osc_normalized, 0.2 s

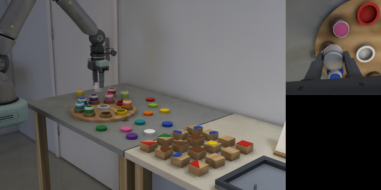R 488 -79 109, 0 0 -100, 0 -100 0, 39. Camera -478 -1511 522, 63 73 -26, 75 -66 0

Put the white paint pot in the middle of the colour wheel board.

[-0.106, -0.260, -0.007, 0.000, 0.000, 0.000, 0.48]
